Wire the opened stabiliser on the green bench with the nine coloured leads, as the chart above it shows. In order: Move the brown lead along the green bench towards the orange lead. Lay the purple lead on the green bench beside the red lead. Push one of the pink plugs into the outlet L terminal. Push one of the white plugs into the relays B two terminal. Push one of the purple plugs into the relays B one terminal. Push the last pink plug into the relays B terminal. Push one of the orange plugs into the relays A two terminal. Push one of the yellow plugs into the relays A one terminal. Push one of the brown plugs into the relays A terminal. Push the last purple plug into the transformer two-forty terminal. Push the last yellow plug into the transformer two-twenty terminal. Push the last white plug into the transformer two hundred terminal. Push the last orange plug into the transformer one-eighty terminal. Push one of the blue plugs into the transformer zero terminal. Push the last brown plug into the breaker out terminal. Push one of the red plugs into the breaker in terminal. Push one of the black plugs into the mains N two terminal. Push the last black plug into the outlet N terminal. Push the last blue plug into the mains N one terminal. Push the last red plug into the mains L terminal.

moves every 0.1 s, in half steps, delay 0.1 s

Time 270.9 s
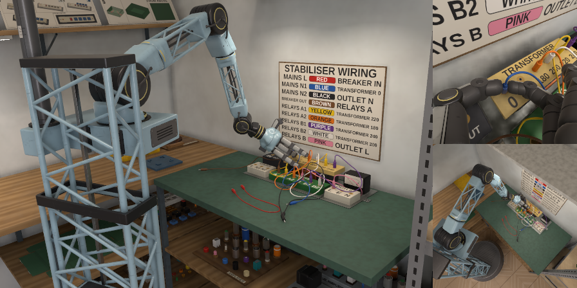C517 R581641672583556504508497400005t500485656i530603673m500513659r470606671e493495639

Rr500497502
Rr500498501
Ri500498501
R499506498r500500499
R499500498r500499500
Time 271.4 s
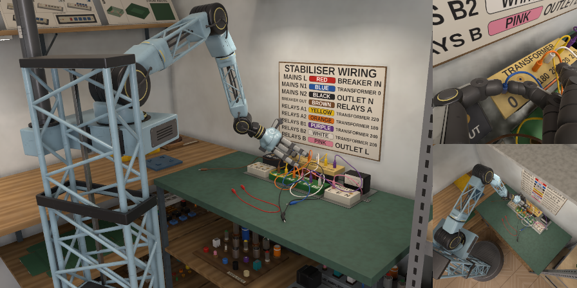C517 R581641672583556504508497400005t500485656i530596676m500513659r470601674e494495639

R499498498i500499500r500498501
R499496498r500495502
R499496498e491496505
R499496498
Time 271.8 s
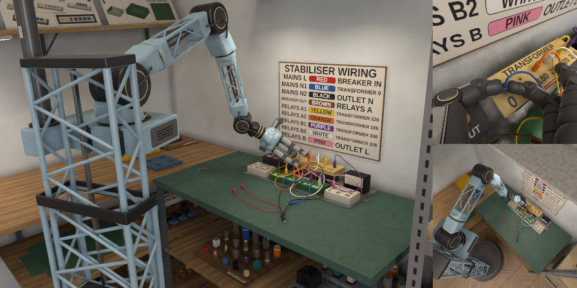C517 R581640672583556504508496400005t500485657i530594676m500513659r470598675e493494638

Rr500497501
hold
Rt500515491r500499501
Rt500511493i500506497m500481488r500505498
R499498498t500500498i500516491m500495495r500518490
Rt500491502i500525485m500508500r500521488
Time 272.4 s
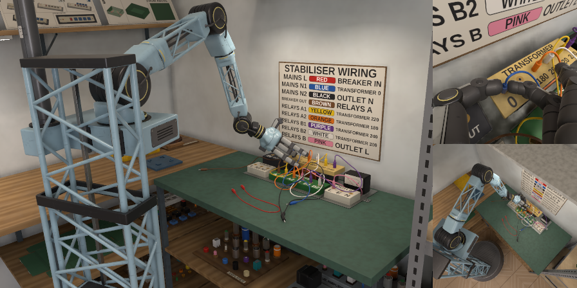C517 R581640672583556504508496400005t500485657i530595676m500513660r470596676e492494639

Rt500490502i500519488m500511501r500520487
R496498501t500490502i500513491m500512501r500514489
R494496502t500495500i500508493m500506501r500507494
R484488502t500499499i500506495m500501500r500505496
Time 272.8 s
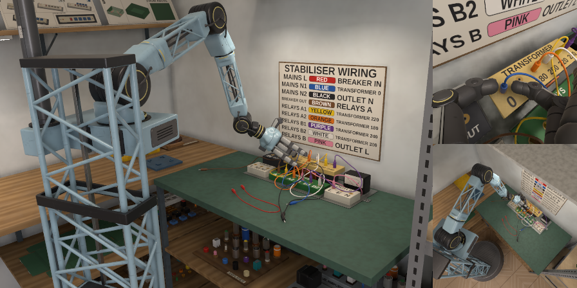C517 R581640672583556504508496400023t500476659i530619662m500522660r470619662e492494639

R474478502r500505496
R461468512r500504496
R455462524r500503497
R449454539
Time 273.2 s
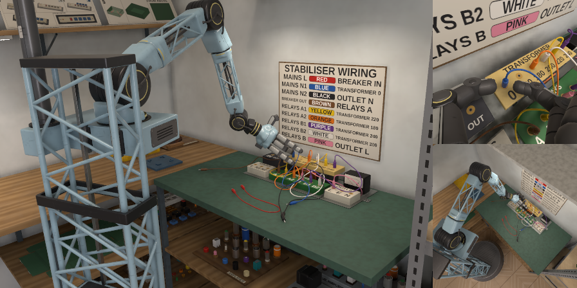C517 R576636673583556505508497400026t500475658i530625657m500523660r470623658e489489639

R443450544r500504496
R432454537499502508500
R425464524497502520500
R420480514496504534500
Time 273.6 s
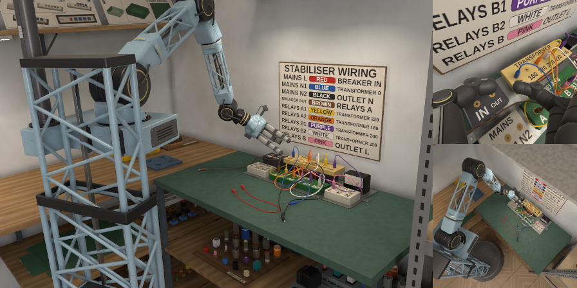C517 R563626680582558504508497400025t500475658i530625657m500523660r470622659e481480639

R417496511495506546500
R410506514495506552500
R402512517494504555500
R394518516494506558500
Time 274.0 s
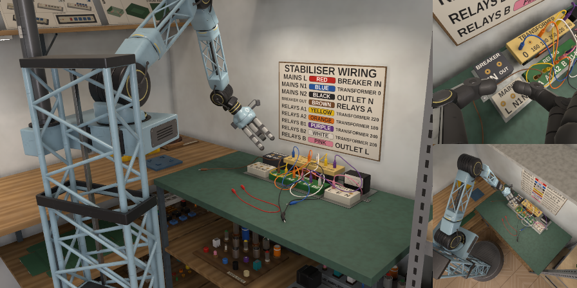C517 R545625683562578499505495400025t500475658i530625657m500523660r470622659e481469631

R383526515495506562500
R374534516496506564500
R372538517497508565500
R375540518497508565500
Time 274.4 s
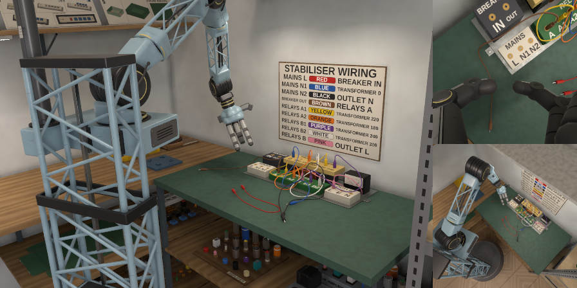C517 R516631686522597493504492400025t500475658i530625657m500523660r470622659e501473620

R385544515497508565500
R394548513496508564500
R401552513497508558500
R407554511499508551500
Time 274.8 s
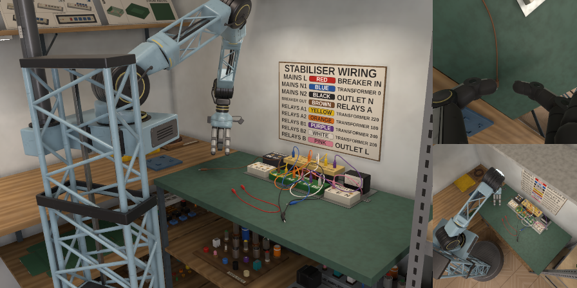C517 R494639688484598489502490401025t500475658i530625657m500523660r470622659e516488615

R429554506501506534500e557612482
R452548504501502517500e535586490
R477532503e516548498
hold
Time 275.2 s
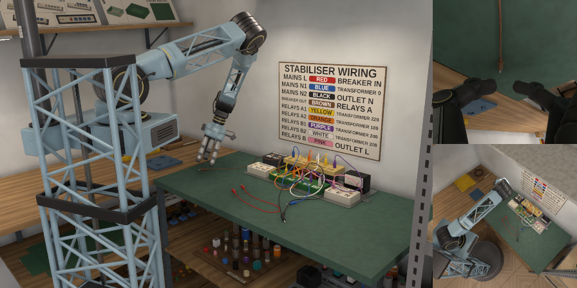C517 R479649690461591489501488401025t500475658i530625657m500523660r470622659e527509613

hold
hold
R503528500501502502500
R507552502
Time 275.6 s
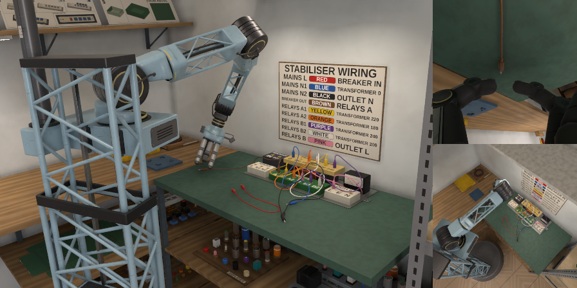C517 R478650690460591489501489401025t500475658i530625657m500523660r470622659e527511613

R506556501
R503536500
R499522498
R500514500
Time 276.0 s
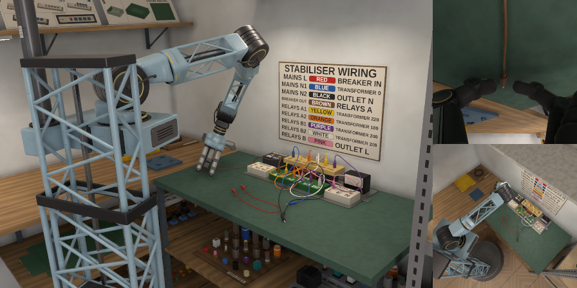C517 R479660690459591490501489401025t500475658i530625657m500523660r470622659e528519614

hold
hold
R502500499
hold
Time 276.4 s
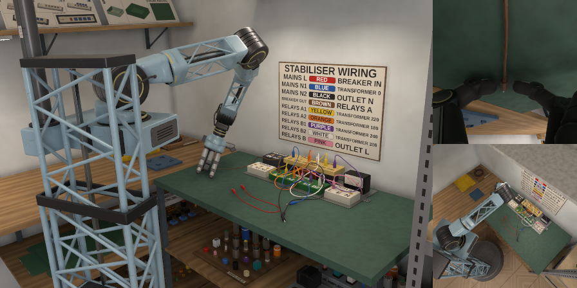C517 R479662690459591490501489401025t500475658i530625657m500523660r470622659e528521615

Rt500501500m500498500r500502498
Rt500505500m500495500
hold
Rm500495500r500503497
Rt500503500m500495500
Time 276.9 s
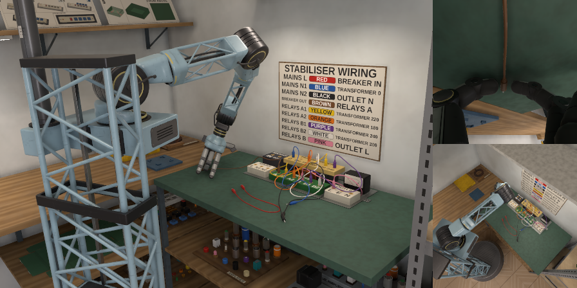C517 R479662690459591490500489401018t500478658i530625657m500519660r470621660e528521615

Rt500503500m500495500
Rt500503500m500495500
Rt500504500m500495500
Rt500504500m500495500
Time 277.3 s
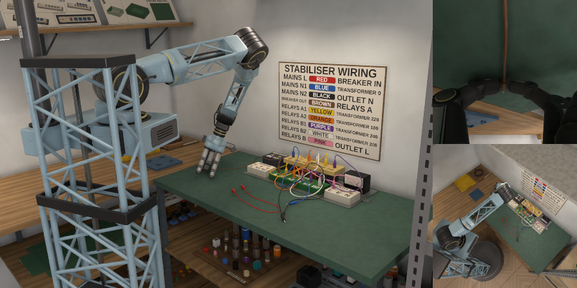C517 R479662690459591490500489401010t500481658i530625657m500514660r470621661e528521615

Rt500504500m500495500
Rt500501499m500497498
Rt500502498i500496503m500495497r500502498
Rt500504498i500494505m500494497r500501499
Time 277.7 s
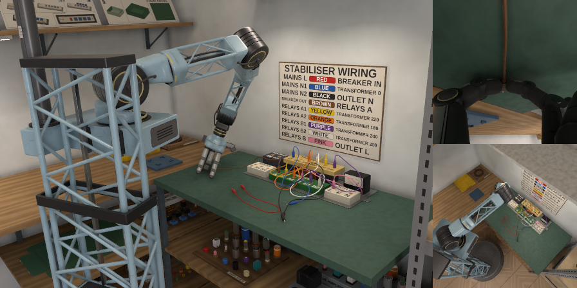C517 R479662690459591490500489401005t500483658i530625657m500511660r470620661e528521615

R500494500t500504498i500494505m500494497r500500499
R500484500i500495504m500493497r500500499
R500470500t500505497i500493505m500492496r500499500
R499458498i500492506r500499500
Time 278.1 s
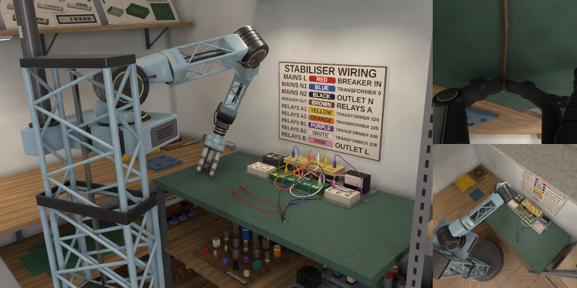C517 R479660690459591490500489401004t500483658i530618663m500511660r470615665e528519614

R499448498t500506497i500492505m500491495r500500499e495456494
R500450500i500492505m500490494r500501499e495460494
R498468501t500507496i500492505m500489494r500502499
Ri500493504m500488494r500502499
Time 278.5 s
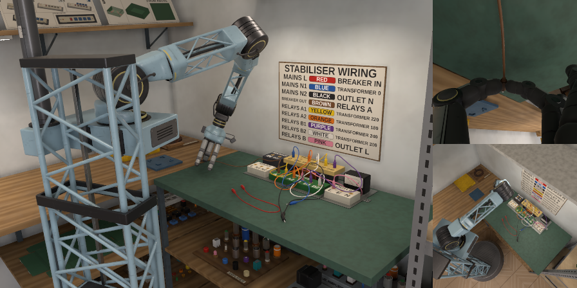C517 R479650690459591490500489401004t500484658i530608669m500511660r470609669e528511613

R501498502t500508496i500493504m500488493r500501499
Ri500492504m500487493r500498501
hold
Rt500508495i500495503r500501499
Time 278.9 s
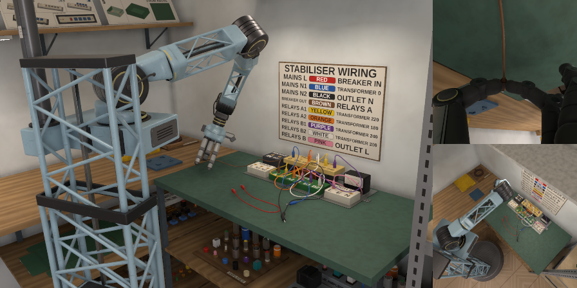C517 R479649690459591490500489401004t500483659i530598674m500510661r470605672e528511612

R509484498499500496500
R523456497499500486500
R542434498501502472500t500509495m500486492e470410498
R554432499501502456500i500499500r500505497e463404498
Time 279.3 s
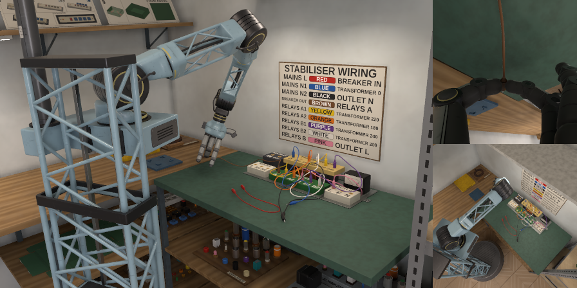C517 R482644690465593490500489401004t500483659i530596676m500510661r470603673e526506612

R566440497499504446500t500511494m500484490e449402509
R573446497499504443500t500512492m500482488e425398527
R580448496498504441500t500513492i500501499m500481487e406400539
R589448495497506440500t500514492i500502499m500479487r500502499e400414544
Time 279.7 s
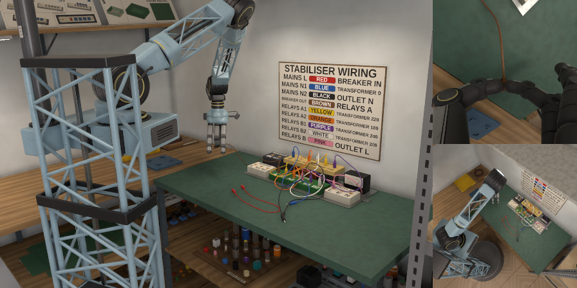C517 R497632690501600492493492401004t500484659i530595676m500510661r470608671e516485613

R598450496495506438500t500514491i500503498m500479486r500502498e403436547
R603456496495506438500t500515491i500503499m500478486
R603464496492506438500t500515490m500477485
R606472497492508438500t500516490m500477484
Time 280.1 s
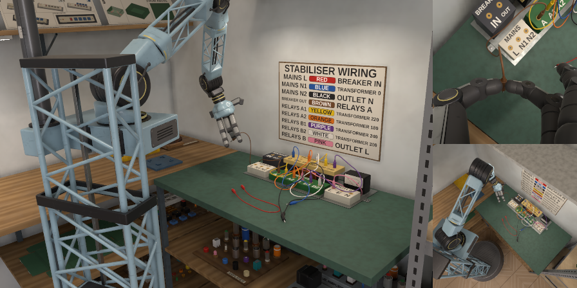C517 R519622689541591489486494401004t500484659i530598675m500510661r470605672e498471621

R605484495491508436500
R605496495490508437500t500516489i500499500m500476483r500505497
R599510494489508440500t500517488i500498501m500475482
R601526493489508443500
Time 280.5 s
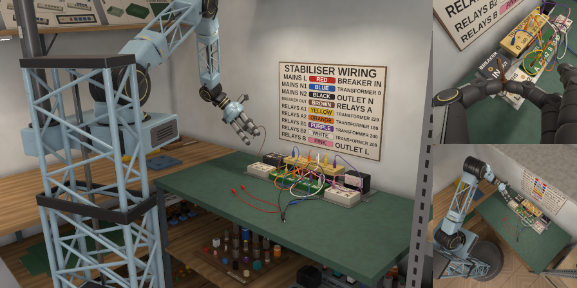C517 R541618688573566481478496403003t500484659i530598675m500510661r470605672e486476633

R598544493491506449500
R587564491493504465500i500498501m500474482r500500499
R568574490495502481500
R545568490498500491500
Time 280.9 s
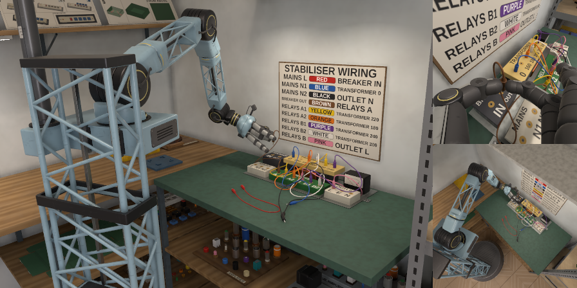C517 R560628687587541474473498404003t500484659i530596676m500510661r470607671e483498646

R524552492r500494504
R509528495i500499500r500492505
Rt500517489m500475483
Rt500513491i500497501m500480487
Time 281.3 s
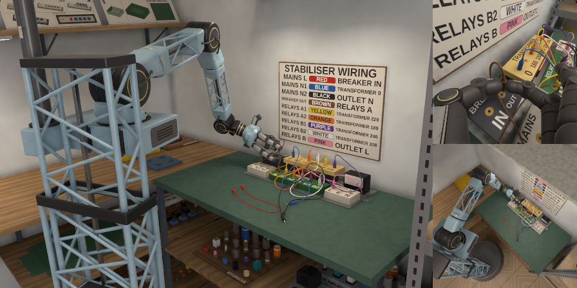C517 R565637686588539474473498404003t500484659i530595676m500510661r470602674e486510648

Rt500510494i500496502m500485491r500497501
R500502500500500497500t500509494i500498501m500487492
R500506500504500495500i500501500
R500512500504500495500r500498501
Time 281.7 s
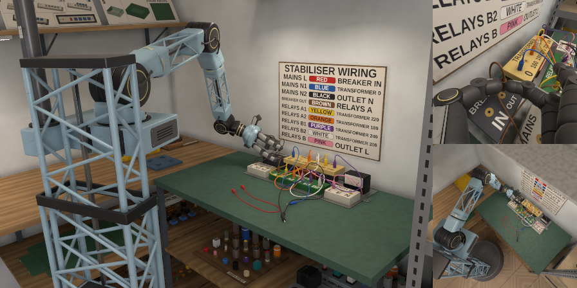C517 R565637686589538475473499404004t500484659i530592677m500510661r470598675e486510649

R500514500502500496500
R502514499
R500516500
R500516500
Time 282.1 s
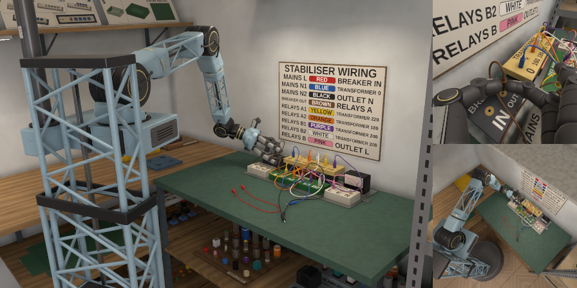C517 R565640686590536475473501404004t500484659i530594677m500510661r470596676e485513650

R500516500
R500514500i500501499m500486491
Rt500511493m500483490
Rt500513492m500481488
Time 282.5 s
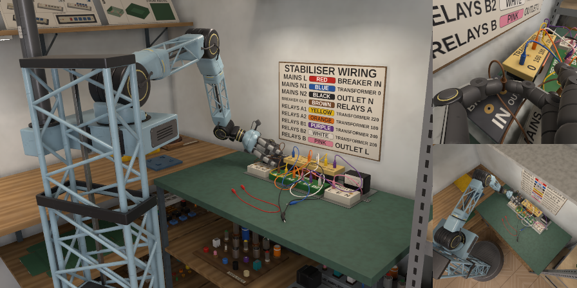C517 R565642686590536475473501404004t500484659i530594677m500510661r470596676e485516650

Rt500514491m500479486
Rt500516490m500476484
Rt500510494m500485491
R500500500t500502499m500497499
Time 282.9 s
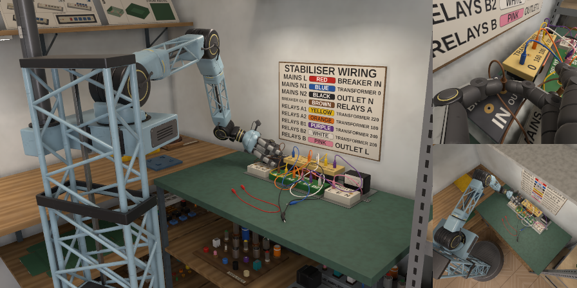C517 R565642686590536475473501404004t500484659i530595676m500510661r470596676e485516650

R502498499t500499500m500501500
R504498499498500501500
R508498497496500501500t500498500m500502500
R510498497494500502500m500502500
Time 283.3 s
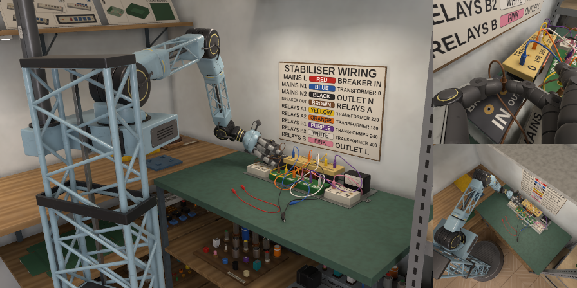C517 R566642686590537475473500404005t500483659i530595676m500511661r470596676e485516650

R513500497494500502500t500495500m500505500
Rt500493499i500513493m500509499r500513493
Ri500520489m500508499r500520488
Rt500498499m500504499r500520487
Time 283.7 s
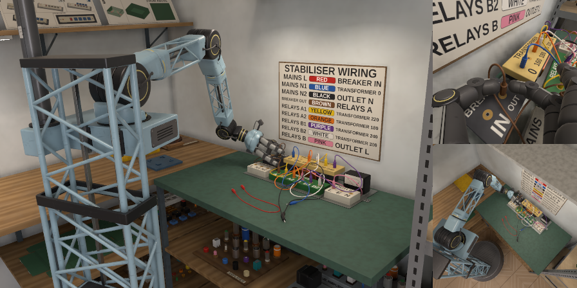C517 R568642686589537474473497404019t500477658i530605671m500519660r470606671e486516650

Rt500502500i500514491m500499500r500514490
Rt500503500i500512491r500511492
Rr500507494
Ri500506495r500504496
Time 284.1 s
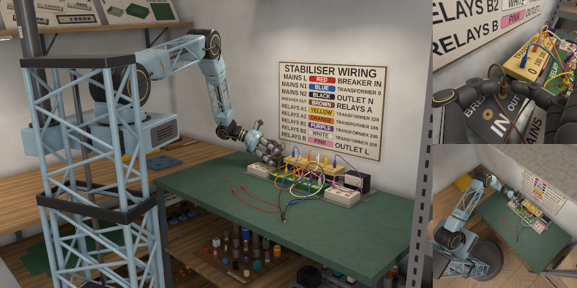C517 R567642686589537474473497404017t500479658i530620661m500519660r470622659e486516650

Rr500502498
Rt500502500m500497500
Rt500505500i500501499m500495500
Rm500495500
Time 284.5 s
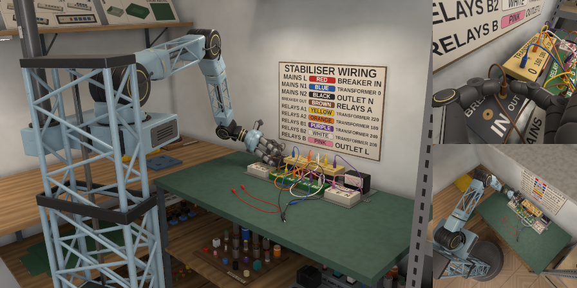C517 R567642686589537474473497404014t500480658i530624658m500517660r470621660e486516650

Rt500505500m500495500
Rt500501499m500496498
Rt500507495i500495504m500487492r500499500
Rt500513492i500493506m500478486r500496503
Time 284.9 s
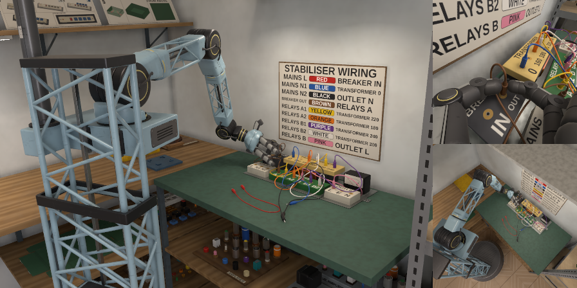C517 R567642686589537474473497404008t500483658i530624657m500514660r470622660e486516650

Rt500516490i500493506m500476484r500493506
Rt500515491i500492506r500494504
Ri500492506r500495503
R500502500i500492506r500496503
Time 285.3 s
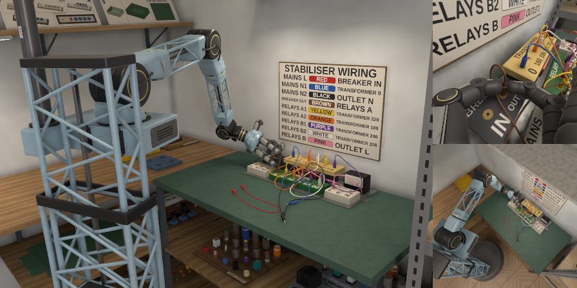C517 R567642686589537474473497404005t500484657i530615665m500512659r470612667e486516650

R499508498i500492505r500492505
R499514498i500492505m500476485
R500518500i500493504r500497502
R500520500i500492504r500497501
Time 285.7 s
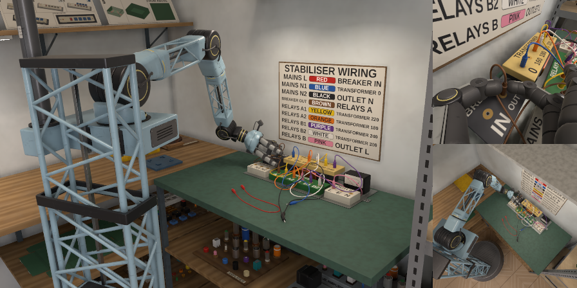C517 R567643686589536474473497404005t500484656i530606671m500512659r470604672e486517650

R499520498
R499516498i500494503
Ri500495502r500495502
Rr500494503
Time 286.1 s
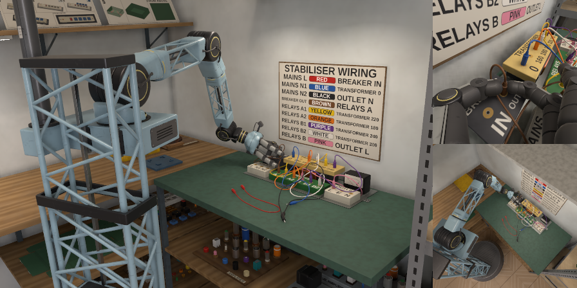C517 R567644686589536474473497404005t500485656i530598675m500512659r470602673e486519650

hold
hold
R499506498
R499500498
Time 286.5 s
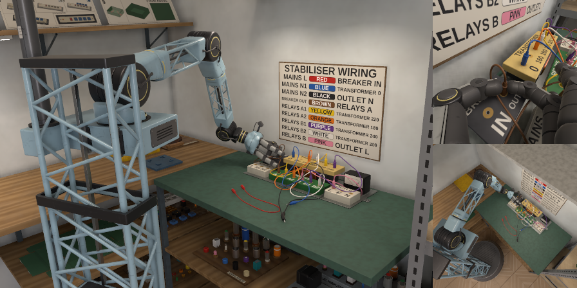C517 R567644686589537474473497404005t500485656i530595676m500512659r470596676e487518650

R499496498
R499496498
R499496498
hold
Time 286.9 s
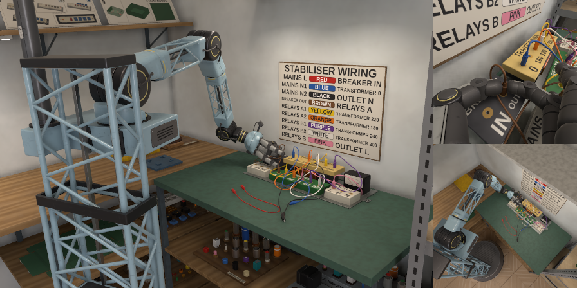C517 R567644686589537474473497404005t500484657i530595676m500512659r470596676e486518650

hold
Rt500513493i500503499m500479487r500502499
R500498500t500504497i500513493m500491494r500513493
Rt500494500i500522487m500505499r500517490
Rt500491501i500521486m500511501r500520488
R496498501t500490501i500515489m500512501r500516489
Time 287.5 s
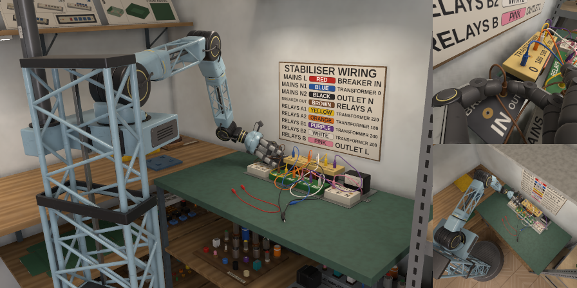C517 R567644686589536474473497404007t500483657i530606670m500513659r470606671e486518650

R491496502t500493501i500510492m500508501r500513490
R480490507t500497500m500503500
R471482515i500504497
R458474524m500499500
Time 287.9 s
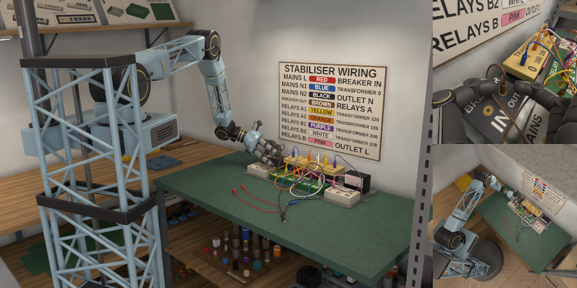C517 R566642686589536474473497404027t500474658i530623658m500524660r470623658e485517650

R452470532
R443464544t500501501
R440458546498502501500
R445454524502506509500
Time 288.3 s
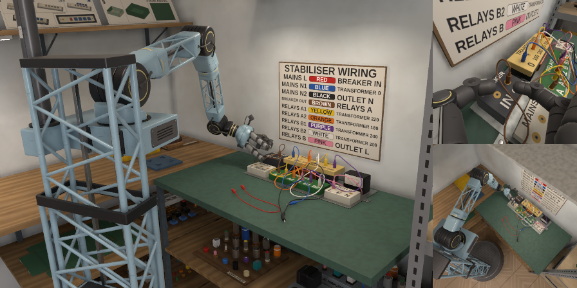C517 R556636693589537474473497404026t500474657i530625657m500523660r470624657e480512652

R457456493506512521500
R469462466511522534500
R473474455516530543500
R475482448519536548500
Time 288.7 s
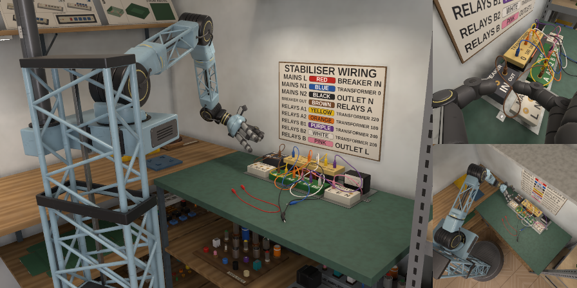C517 R545628693581549469466496406025t500475658i530625657m500523660r470625657e481500648

R475488444522538549500
R474490437525538546500
R475494431526538543500
R475498428527538542500
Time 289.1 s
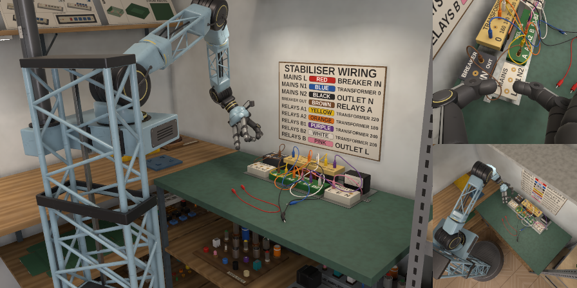C517 R539626682552576462445496417025t500475658i530625657m500523660r470625657e496486632

R474504427529536541500
R474508427532536538500e564452393
R475508428534536534500
R478510431533534530500
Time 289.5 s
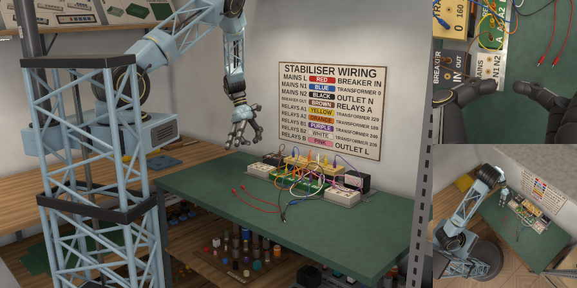C517 R533627667520593470427493432025t500475658i530625657m500523660r470625657e510475612

R478514431532532528500
R480518435534530527500
R480520437534530524500
R482522441534530522500
